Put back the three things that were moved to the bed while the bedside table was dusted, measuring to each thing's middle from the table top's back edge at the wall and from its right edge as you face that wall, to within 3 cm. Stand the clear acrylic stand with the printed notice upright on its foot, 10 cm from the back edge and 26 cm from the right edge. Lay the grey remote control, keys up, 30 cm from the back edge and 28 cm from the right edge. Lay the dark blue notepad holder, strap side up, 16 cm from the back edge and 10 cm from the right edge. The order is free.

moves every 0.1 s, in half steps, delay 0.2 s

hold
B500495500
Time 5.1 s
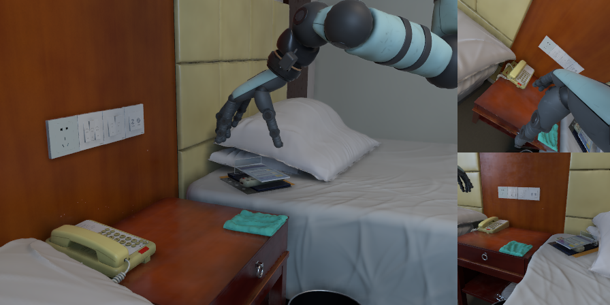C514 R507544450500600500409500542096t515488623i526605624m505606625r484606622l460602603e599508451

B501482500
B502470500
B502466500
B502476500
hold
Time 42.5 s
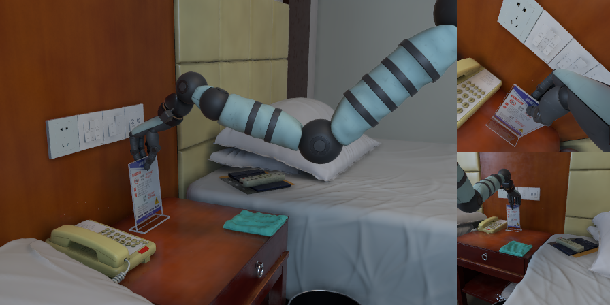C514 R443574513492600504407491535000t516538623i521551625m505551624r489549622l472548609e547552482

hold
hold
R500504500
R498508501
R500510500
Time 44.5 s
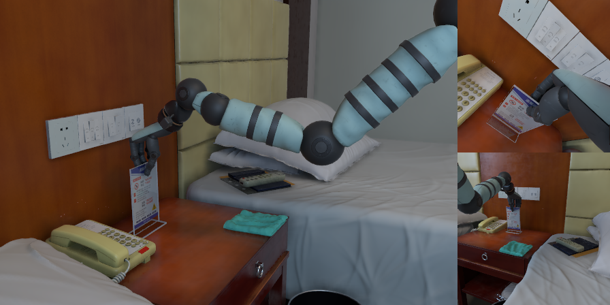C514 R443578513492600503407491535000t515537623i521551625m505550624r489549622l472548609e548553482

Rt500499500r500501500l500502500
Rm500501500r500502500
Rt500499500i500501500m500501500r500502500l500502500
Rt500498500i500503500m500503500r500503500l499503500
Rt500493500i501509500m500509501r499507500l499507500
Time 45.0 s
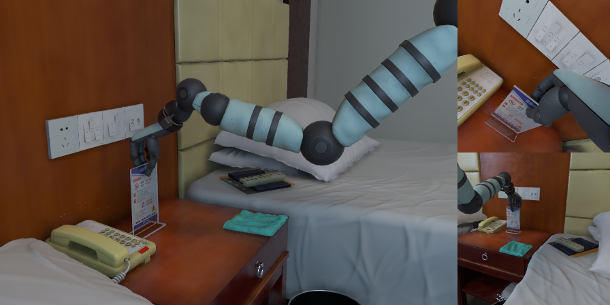C514 R443578513492600503407491535003t515534624i521553625m505552624r489551622l471550609e548553482

Rt500490500i501513500m500512501r499515501l497516501
Rt500489500i501514500m500512500r498518500l496517500
Ri501510500m500511500r499512500
Rt500496501r499506499l499507499
Rt500500501m500504501
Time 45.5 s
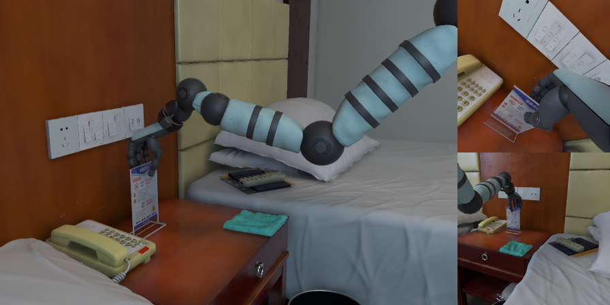C514 R443577513492600503407491535030t515522624i522569625m505567624r487570622l467569609e548553482

Ri500501500
hold
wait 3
R500488500
R503474501t500499500i500501501m500501500r500501500l500502500
R508458505503504501500t500495500i500505501m500505500r500505500l499505500
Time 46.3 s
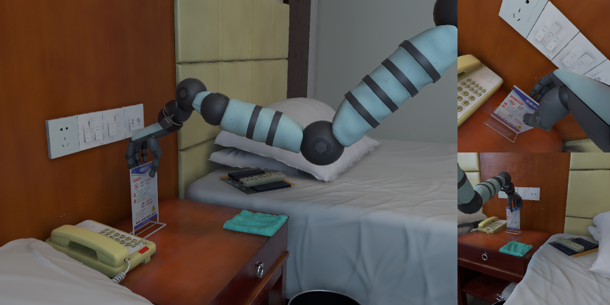C514 R443577514492600503407491535034t515522625i523571625m505571625r487571621l467572609e548553482

R516450511504510502500t500492500i501508500m500508500r499508500l498508500
R529466517508516505500t500490500i501510500m500510500r499510500
R544488525511520507500t500489500i501511500m500511500r499511500l498509501
R556502529513524506500t500489500i501511500m500511500r499511500l498508501
R563504536514528508500t500490500i501509500m500510500r499510500l499507499
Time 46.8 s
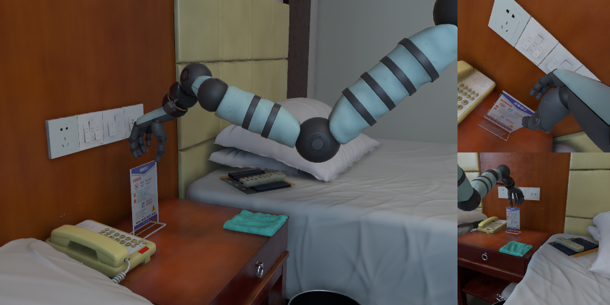C514 R448567517489599508411486543052t515513625i524581626m505581626r486581621l465580609e546552478

R565502540517532508500l499505498
R571504545519534507500
R573508549518532506500
R577510556517530501500
R578514565520526497500
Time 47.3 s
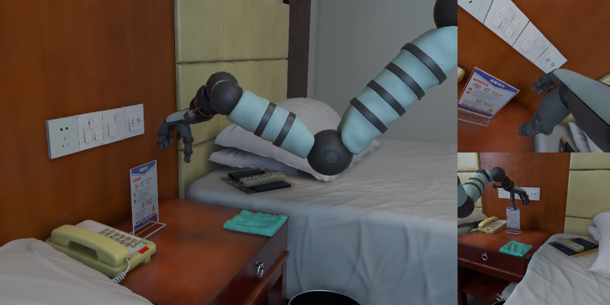C514 R465568528485595526428472563075t515502625i525592626m505592626r485593622l463587610e554559474

R574518569519522493500
R573520572516518488500
R569522573515514486500
R565524575513512483500
R565526575513510480500
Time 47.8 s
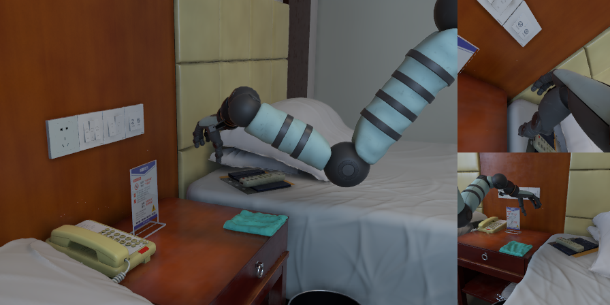C514 R487572547498590543440464572075t515502625i525592626m505593626r485593622l463588609e563565477

R561528575510508478500
R562530577506508475500
R560528578502508473500
R559528579496508472500
R557526576493508474500
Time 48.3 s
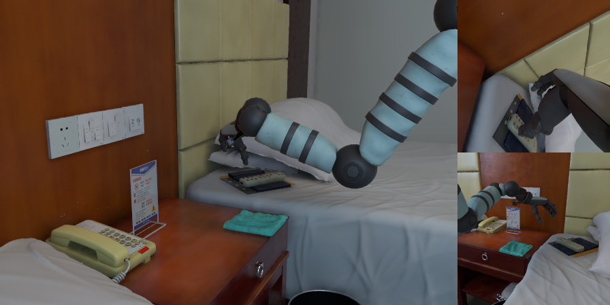C514 R505580569520584550439471574075t515502625i525592626m505593626r485593622l463588609e567566485

R550524568492508476500
R541520555493506481500
R527512535494504487500
R516506518497502492500
R506502506
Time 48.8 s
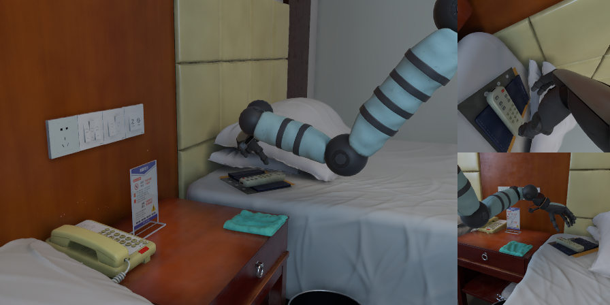C514 R519586586541581543440488579075t515502625i525592626m505593626r485593622l463588609e565562494

hold
hold
hold
R501508502499502498500
R502518503496506498500
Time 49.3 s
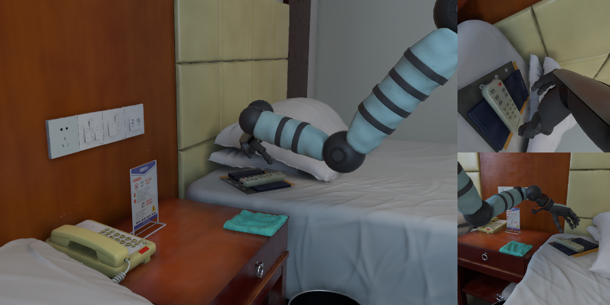C514 R521587588544580542440491580075t515502625i525592626m505593626r485593622l463588609e564561496

R504530507494508494500
R507542507493510493500
R507546507494510494500
R506546506495508496500
R504540502498504497500
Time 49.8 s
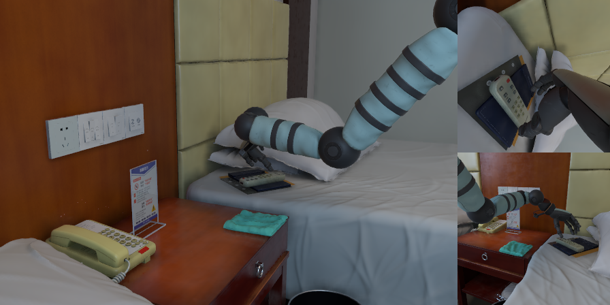C514 R523596589551579534446498584075t515502625i525592626m505593626r485593622l463588609e562558498

R501532502499502498500
R500526500
R500518500
R500510500
hold
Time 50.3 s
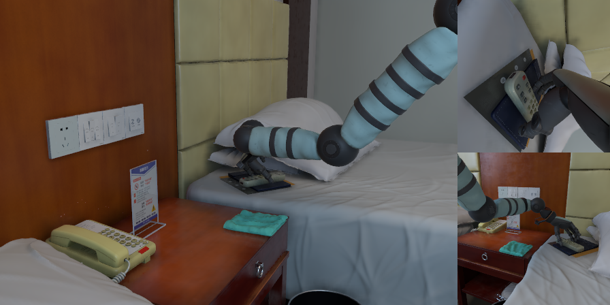C514 R524604590553579532448500586075t515502625i525592626m505593626r485593622l463588609e562558499

hold
Rm500499500r500498500l500499500
Rt500503500i500497500m500495500r500495500l501496500
Rr500495500l501497500
Rt500503500m500495500r500495500l500500499
Rt500503500i500497500m500495500r500495500l499503498
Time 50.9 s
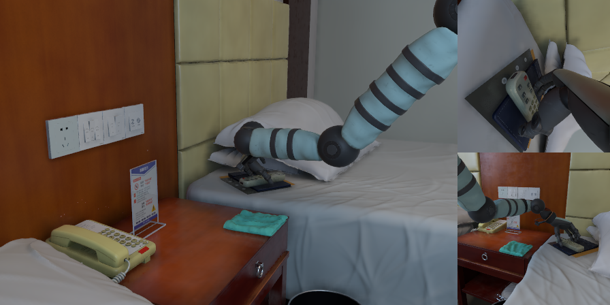C514 R523604590553579532448500586072t515503625i524590626m505590626r485589622l465582611e562558499

Rt500503500i500497500m500495500r500495500l499503498
Rt500503500i500497500m500495500r500495500l498507498
Rt500503500i500496500m500495500r500495500l498508498
Rt500503500m500495500r500495500
Rt500504500i500496500m500495500r500495500
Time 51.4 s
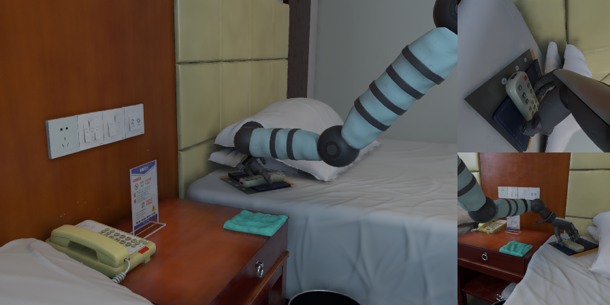C514 R523604590553579532448500586063t515507625i524589626m505582626r486582622l465582611e562558499

Ri500496500m500495500r500495500
Rt500504500i500495500m500494500r500495500
Rt500504500m500499500r500495500
Rt500504500i500495500r500495500
Rt500504500i500495500r500495500
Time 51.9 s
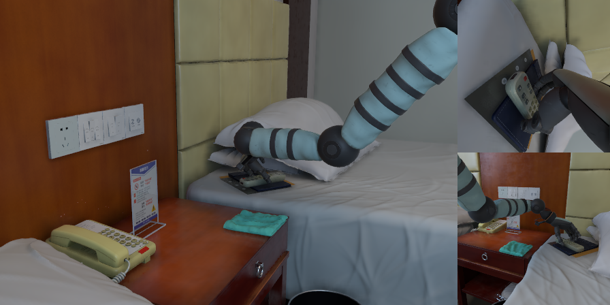C514 R523604590553579532448500586052t515512625i524585625m505574626r487574622l463588609e562558499

Rt500499500r500495500
Ri500495500r500495500
Ri500495500r500495500
Ri500495500r500495500
Ri500495500r500495500
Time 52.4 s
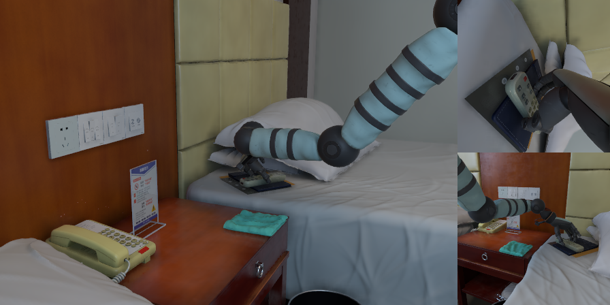C514 R523604590553579532448500586050t515513625i524581625m505576626r488566622l463588609e562558499

Ri500495500r500495500
Ri499495500r500495500
Ri499495500r500495500
Ri499494500r500495500
Ri499494500r500495500
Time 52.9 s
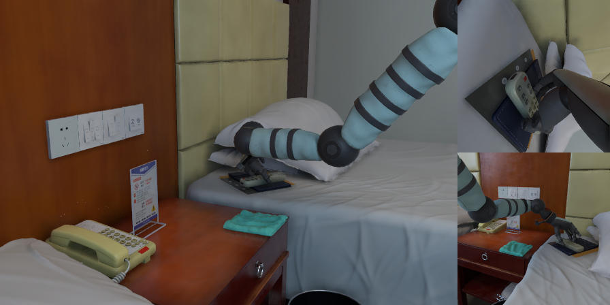C514 R523604590553579532448500586048t515513625i523576626m505576626r488558622l463588609e562558499

Rt500502500i500498500m500499500r500498500
Rt500511499i500496499m500497499r499514500
Rt501519497i499492498m500495499
Rt502523495i499487497m500494498l500499500
Rt502521496i499486497
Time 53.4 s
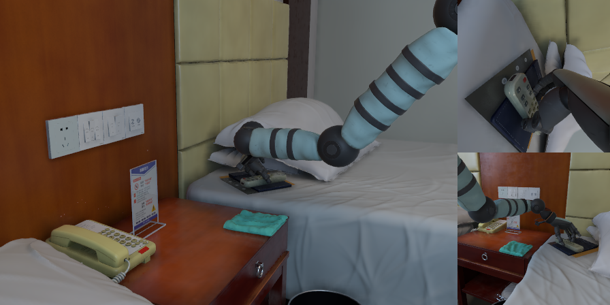C514 R523604590553579532448500586044t515515625i523574626m505574625r488561622l463588609e562558499

Rt502521496i499484496m500492498r500499500
Rl499503499
hold
R502500499
R502490499500498500500
R501476497500494500500
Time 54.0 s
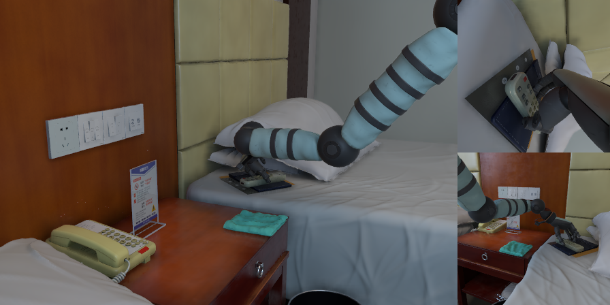C514 R523604590553579532448500586042t515517624i523573625m505573625r487567622l464584610e562558499

R497456492500486500500t502519497i499486498m500494499
R494442483500478500500t502515498i499488498m500495499
R487454461500470500500t502518497i499487497m500494499
R483476442499466498500t503520496i499486496
R481492432499464498500t503523495i499485496m500493498
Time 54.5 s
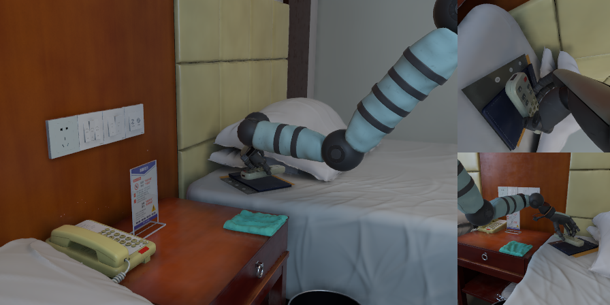C514 R522594587548579539437500578042t515516624i523573626m505573625r487566622l464585610e566563494

R477500429500464500500i499485497
R479504428500464500500
R478506427500464500500
R479506428500464500500
R478504431500464500500
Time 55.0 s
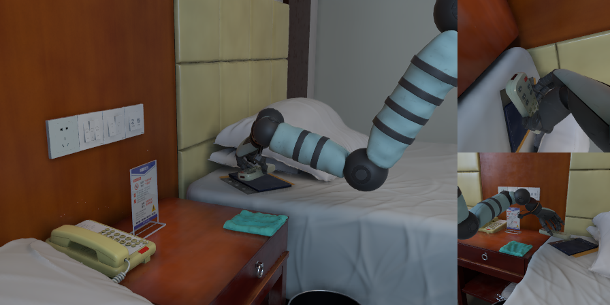C514 R516593568532579553414500551042t515516624i523573626m505573625r487566622l464585610e579572483

R477504429500464500500
R477504429498464501500
R477504429498464501500
R478504431500464500500
R478504431500464500500
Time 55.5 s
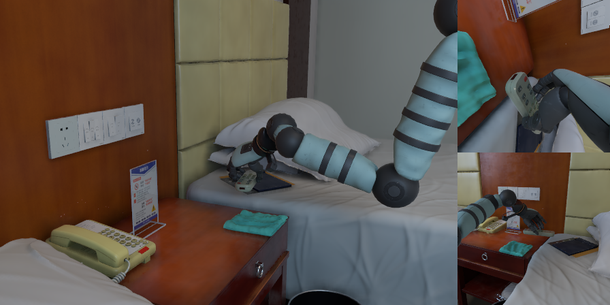C514 R509594548512579560402501519042t515517624i523573626m505573625r487566622l464585610e593577475

R477504429498464501500
R477504429498462501500
R478504431498462501500
R477504432498464501500
R475504430498464501500
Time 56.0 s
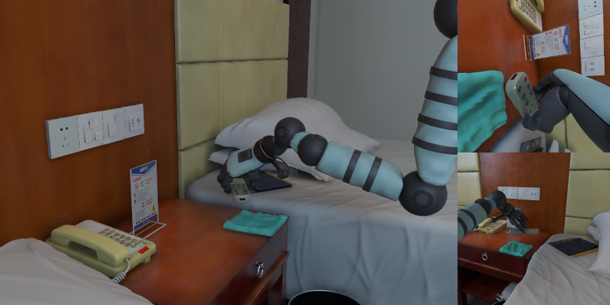C514 R503595531493579561401501487041t515517624i523573626m505573625r487566622l464586610e602578471

R475504430498462501500
R477506432498462501500
R475506433498464501500
R474506431498464501500
R474506432497464499500
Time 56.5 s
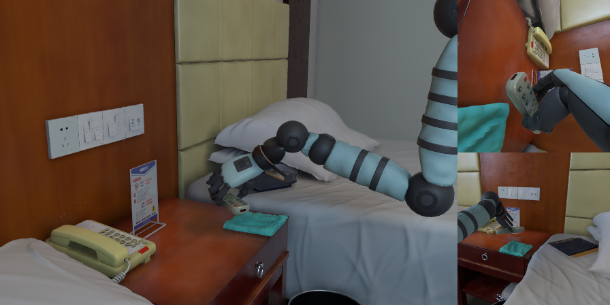C514 R495596509470578554413501450041t515517624i523573626m505573625r487566622l464586610e603578472

R476508435497462499500
R476518439498464501500
R479532447498468501500
R487550464497474499500
R492556484497482499500
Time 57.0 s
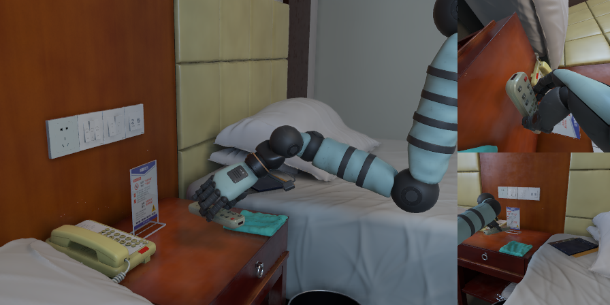C514 R488600491453578541435501424041t515517624i523573626m505573625r487566622l464586610e597577475

R498546497498490501500
R500530500500494500500
R500514500500498500500
hold
R500500500
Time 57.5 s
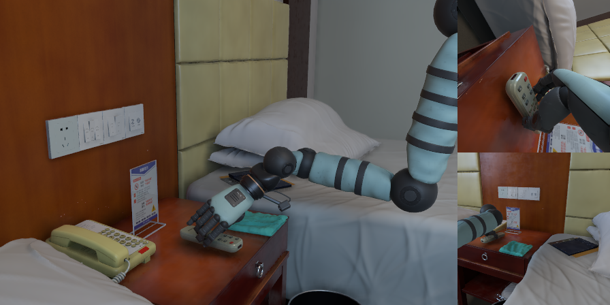C514 R487612487449579534446501416041t515517624i523573626m505573625r487566622l464586610e598577475

hold
hold
R500504500
R500508500
R501512497
R499512498
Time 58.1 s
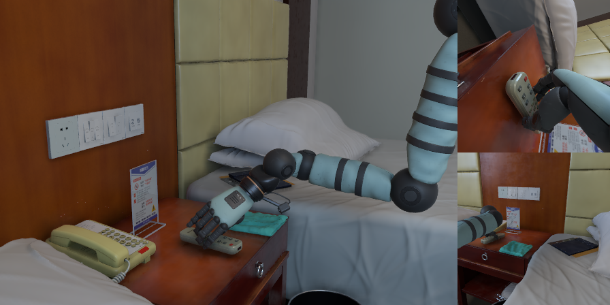C514 R487612487449579534445500416041t515517624i523573626m505573625r487566622l464586610e598578474

R500510500
R500500500
hold
hold
hold
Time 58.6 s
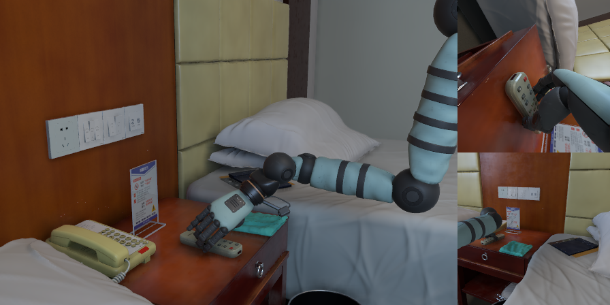C514 R487614486448579534445500416042t515516624i523573626m505573625r487566622l464586610e598578474

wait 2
Rt502519497i499487497m500494498
R501500502t501508499i500495499m500498499l500501500
Rt500499500i500501500m500501500
Rr500501500
Ri500501500m500501500r500502500l500501500
Rt500500499i500501500m500501500
Rt500498500i500502500m500502500r500503500l500502499
Rt500495500i501507500m500506500r499507500l499506498
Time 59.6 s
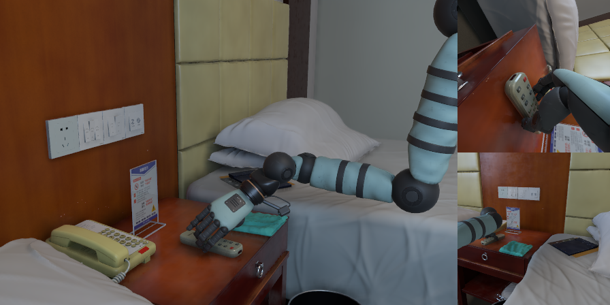C514 R487614487448579534445500416046t515514624i523575626m505575625r487568622l464587610e598578474

Rt500492500i501513499m500509500r499511500l498507497
Rt500491500i502517499m500511500r499513501l498511496
Rt500492500i502516498m500510500r499514500l498510496
Rt500496500i501511499r499511500l499506497
Rt500499500i500502500l499503498
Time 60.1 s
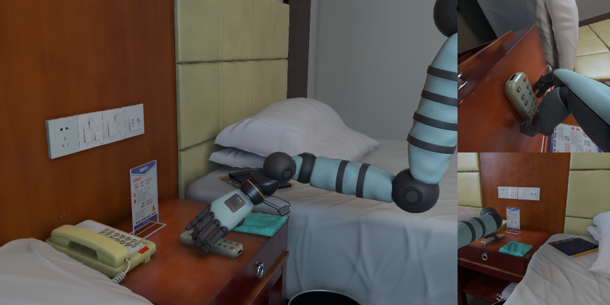C514 R487614487449579534445500416071t515504624i525593625m505587625r486584622l462596606e598578474

Rt500501500i500495501l500501500
Ri499494501l500498501
R500498500i499495501
R500498500i500496501l500498501
R500488500i500498500l500499501
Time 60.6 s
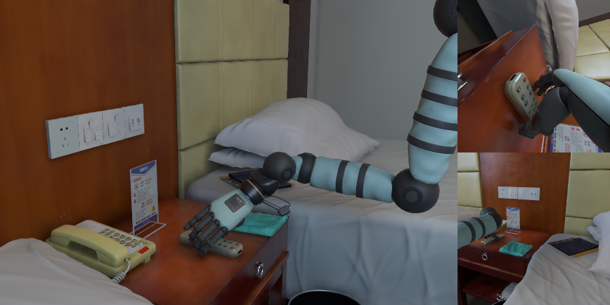C514 R487614487449579534445500416072t515503624i525591625m505590625r485590622l461597606e598578474

R500474500l500498501
R498460501i500501500
R498450501
R498452501l500499500
R500462500
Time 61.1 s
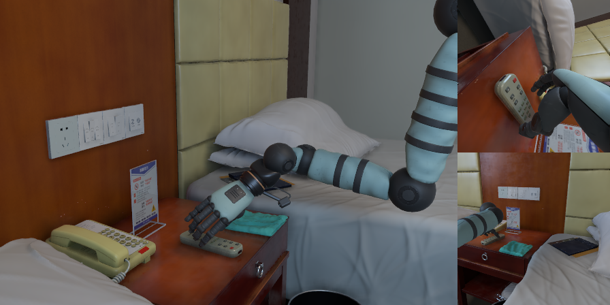C514 R487605487448579534445500416072t515503624i524590626m505590625r485590622l462593607e596577476

R501478502
Rl500501500
R500500500
Rl500501500
Rl500499500
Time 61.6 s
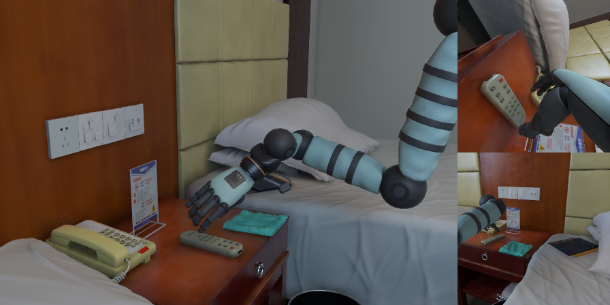C514 R487600487449579534445500416072t515503624i524590626m505590625r485590622l463591608e593576478

hold
hold
Rt500497500i500503500m500490497r500496499
Rt500492500i501509500m500473487r502479493l502490501
Rt500487499i501510500m500458465r503457474l508463492
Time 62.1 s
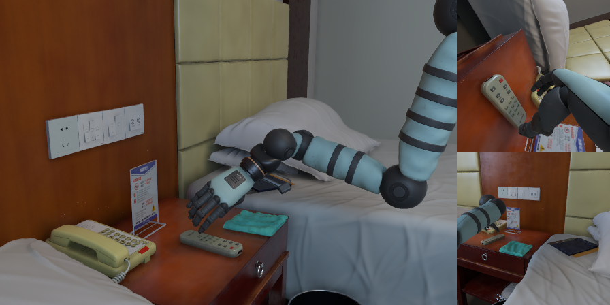C514 R487600487449579534445500416071t515503624i525591626m505588625r485589622l464586610e593576478

Rt500488499i501509500m500468459r503457452l510451468
Ri500506499m500483466r501476456l506467452
Rr500494473l501492460
Rm500498493r500499491l499501483
Rr500499496l500500495
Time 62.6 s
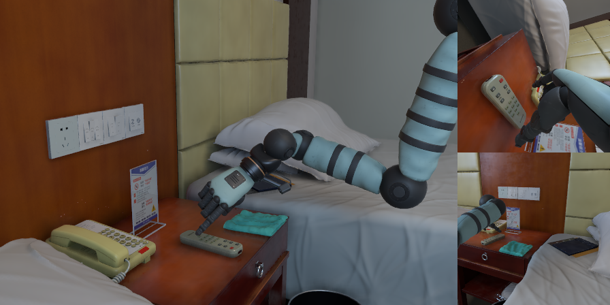C514 R487600487449579534445500416071t515488623i526604625m505544577r489541570l473536566e593576478

R501500502t501507501i500497501m500500499r500500498l500500497
R502498511498504501500t500510501i499494501
R505494523495510503500t500512501i499491501
R510490539492516505500t500510498i499490500
R513486555490522506500t500511493i499490498
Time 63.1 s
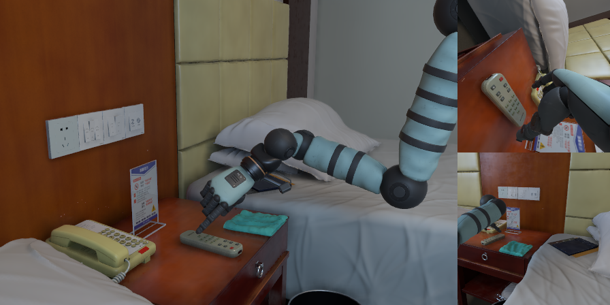C514 R487599488449579534443499418060t515496624i525599626m505543574r489540566l473537560e593576478

R516482570486528508500t500511488i499490493
R517482577485532510500t500505493i499490489
R518484578485532510500t500503493i500496493
R517484577486532508500t500503495i500497493
R516482579486532508500t500502500i500499500
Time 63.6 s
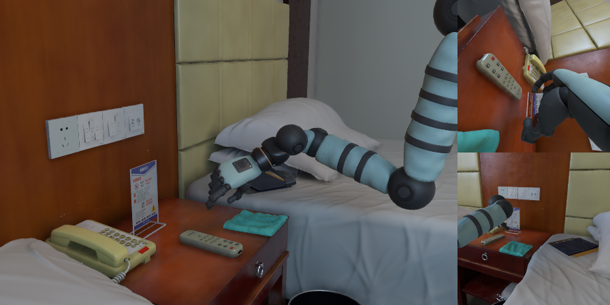C514 R492595508452580537424483437035t515512614i524581616m505543574r489540566l473537559e599577478

R516484579486532508500t500506500i499493499m500500498r500500499l500501499
R518484578485534510500t500500499i500498497m500501500r500500501l500501500
R517486577485534510500t500503498i500497498m500500499r500500499
R517488577486532508500t501506499i500495499m500500497r500500497l500500498
R516488579486532508500t500498499i500502499m500500501r500500501l500499500
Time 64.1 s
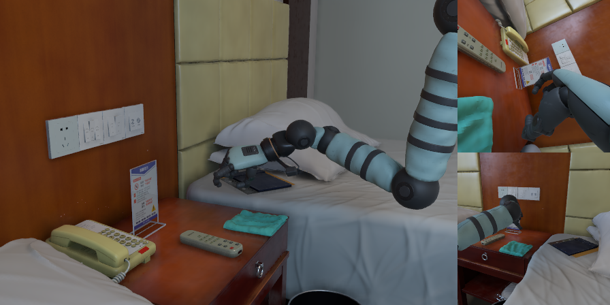C514 R497591530457582539411469468029t515516611i524577612m505544574r489540566l473538559e601577480

R516488579486532508500r500500502
R518488578485532507500m500500502r500500502
R518490578485534507500
R516492579487534506500
R517494577487532506500
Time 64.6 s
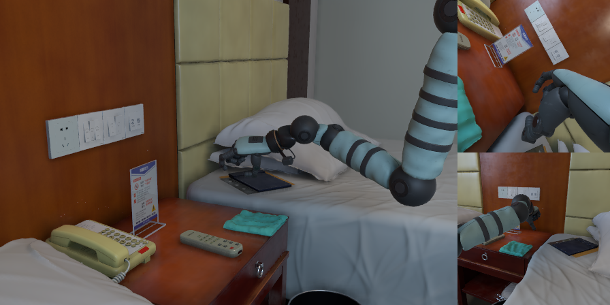C514 R502588552463584539408460501032t515514610i524579611m505544574r489540566l473537559e600577483

R517496577485532507500
R516498579484534505500
R516500579485534502500
R515500578485532502500
R516502575485532502500
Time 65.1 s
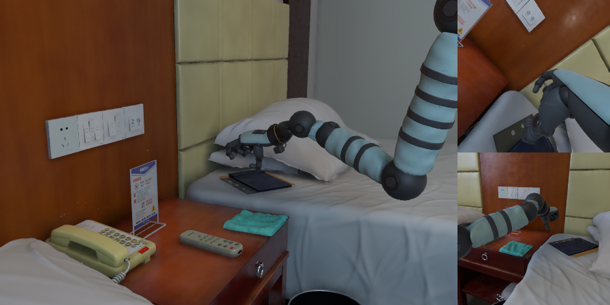C514 R507587574471589537416458536032t515514610i524579611m505543574r489540566l473537559e597575490

R517504577485534502500
R515504578485534502500
R515504578487532501500
R514506576486532500500
R516506575486534500500
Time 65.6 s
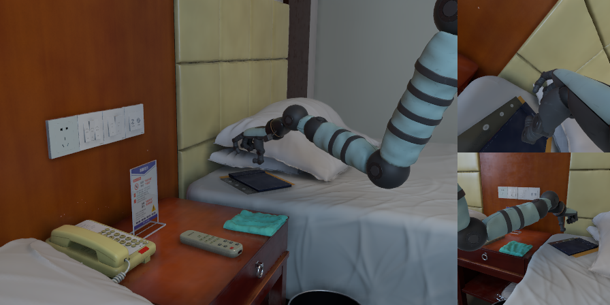C514 R512588596480593530434464566032t515514610i524579611m505543574r489540566l473537559e590570500

R511512571485532498500
R506522562481530493500
R501532551478526490500
R493544535473520486500
R492548524473514486500
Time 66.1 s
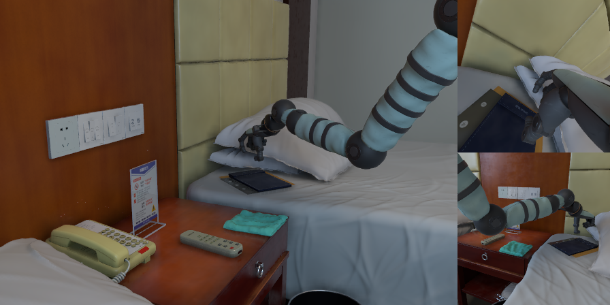C514 R515594614490598517455480587032t515514610i524579611m505543574r489540566l473537559e579560514

R490544518475512487500
R492536514481510488500
R494522509488506491500
R498514504492504495500
hold
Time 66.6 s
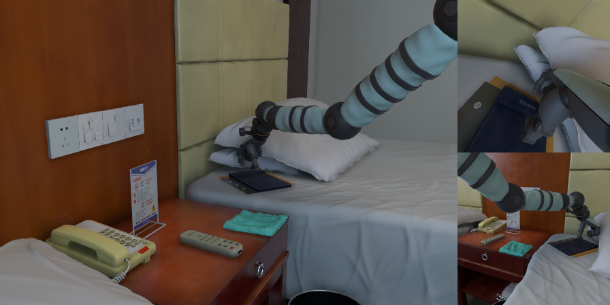C514 R513605618502600497464504593032t515514610i524579611m505543574r489540566l473537559e569545526

hold
hold
R499502498
R500506500
R500510500
R500510500
